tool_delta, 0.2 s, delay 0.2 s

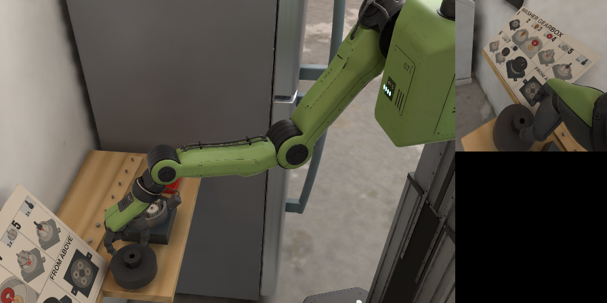R -234 850 667, -1 100 -7, -93 -3 -36, 35, tips 15 12 124, 15 81 125, 6 44 74, -10 40 66. Camera 951, -1 65 76, 100 1 0

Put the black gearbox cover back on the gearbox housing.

R500496530501501501493t500506500i500495500m501500500r500500500
